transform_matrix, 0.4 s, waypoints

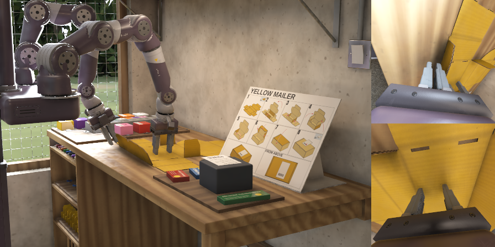R 485 -36 867, 1 20 -98, -100 1 -1, 47. L 342 110 891, 41 -11 -90, 91 -4 42, 11. Base. Camera -375 -1799 1316, 47 86 -17, 88 -48 0
right matrix: -0.006 -1.000 0.008 0.485 -0.980 0.007 0.198 -0.036 -0.198 -0.007 -0.980 0.867; gripper: 0.047
left matrix: 0.086 0.906 0.414 0.342 0.993 -0.045 -0.108 0.110 -0.080 0.420 -0.904 0.891; gripper: 0.011
base: 0.000 0.000 0.000

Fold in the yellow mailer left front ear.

right matrix: -0.003 -1.000 0.007 0.482 -0.979 0.004 0.204 -0.034 -0.204 -0.007 -0.979 0.853; gripper: 0.048
left matrix: 0.066 0.882 0.466 0.364 0.998 -0.059 -0.029 0.161 0.002 0.467 -0.884 0.896; gripper: 0.027
